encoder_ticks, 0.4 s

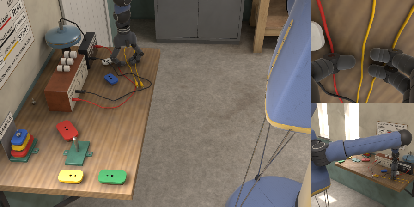R joints 103 35 -124 92 -64 11 -71, 828 -270 2, -1 0 -100, -80 -59 1, 21, tips 0 -23 159, 15 21 160, -15 21 160. Torso joints 626. Base. Camera 232 1197 1057, 23 -73 -64, -96 -27 -4
3225,2448,640,3090,1320,2167,1241,21,0,-23,159,15,21,160,-15,21,160,626,0,0,2048

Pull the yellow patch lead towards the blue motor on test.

3223,2449,640,3090,1321,2166,1241,11,0,-17,158,15,16,160,-15,16,160,626,0,0,2048
